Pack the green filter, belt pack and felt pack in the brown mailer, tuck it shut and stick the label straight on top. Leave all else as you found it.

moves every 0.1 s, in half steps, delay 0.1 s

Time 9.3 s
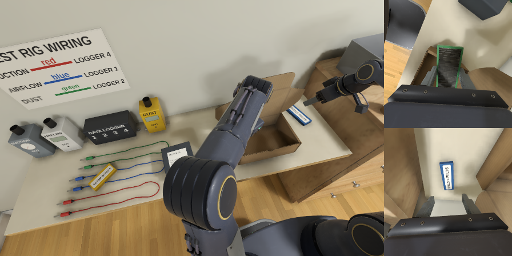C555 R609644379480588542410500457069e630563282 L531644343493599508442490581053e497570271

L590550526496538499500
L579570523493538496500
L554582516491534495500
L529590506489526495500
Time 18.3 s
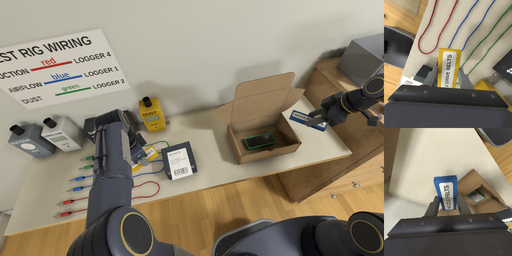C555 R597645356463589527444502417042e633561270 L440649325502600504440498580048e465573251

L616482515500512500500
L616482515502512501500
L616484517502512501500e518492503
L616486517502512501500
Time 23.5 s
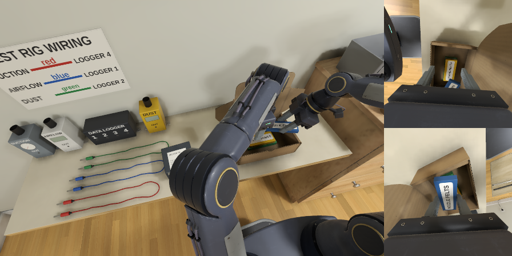C555 R568646350455589507488502401042e630563283 L538634341499600503478497597066e496571274

R441538495499464502500 L427424508497500497500
R457548498499468502500 L428434525
R476556497498474501500 L429446544499500498500
R490550497498484501500 L433464560499502496500
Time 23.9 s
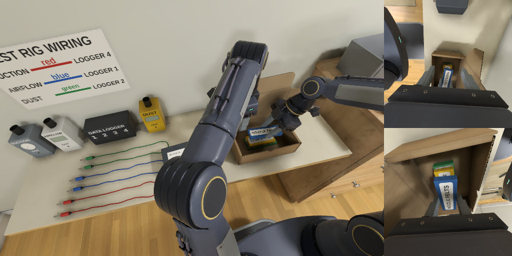C555 R556653349454588495513501401042e626568296 L524619343501600501478499597066e492571271

R497534497500494500500 L439480566499504496500
R499518498 L451492561501504496500
L466498544
L482502526
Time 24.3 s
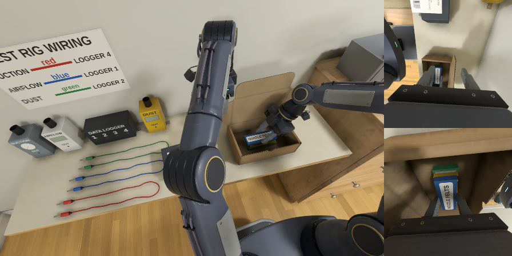C555 R554662349454588491520500402042e625571302 L511614356505600500480500598066e493578282

hold
L500500500
hold
R501498498 L499498498
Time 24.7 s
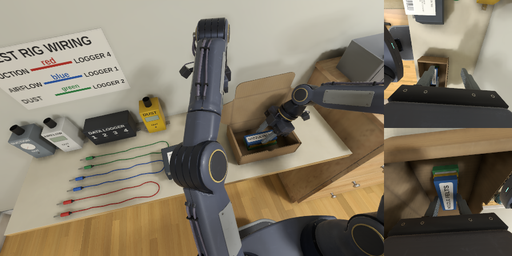C555 R554662349454588491520500402042e625571302 L509614359505600501480500598066e495581285

hold
hold
R502500499
hold
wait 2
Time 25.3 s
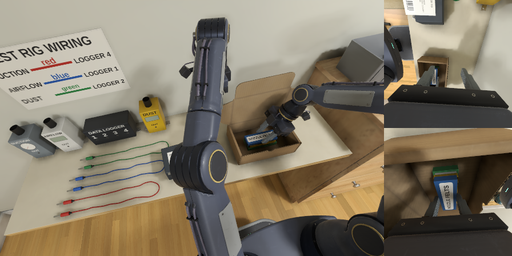C555 R555662349454588491520500402042e625571302 L509614359504600501480500598066e495581285

R499498498500500500518
hold
hold
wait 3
R501484498
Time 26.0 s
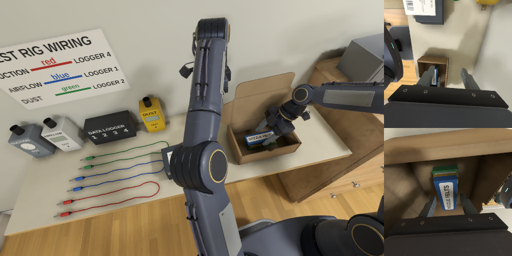C555 R555662349454588491520500402060e625571302 L509614359504600501480500598066e495581285

R501458498502500501500
R511428497505500497500
R529406492509500492500
R552396492508500488500
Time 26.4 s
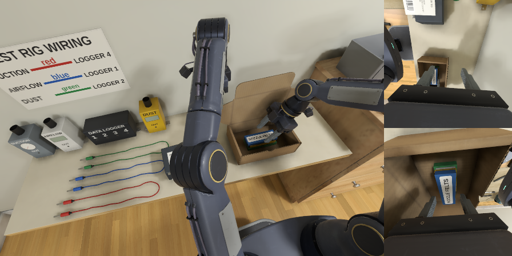C555 R555654349455589492520501402060e626568298 L509614359504600501480500598066e495581285

R573394494503500484500
R582396505500500479500
R588396519500500477500
R583406538503500476500
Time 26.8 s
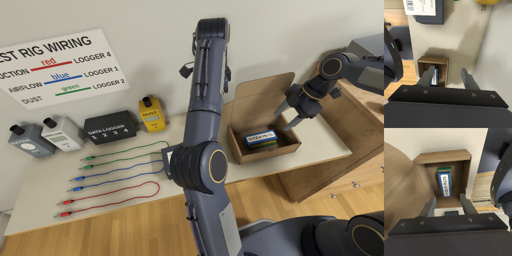C555 R569633349464593495520503402060e629564285 L509614359504600501480500598066e495581285

R578422556503500476500
R570444574503500474500
R563464593502500471500
R547482589501500475500
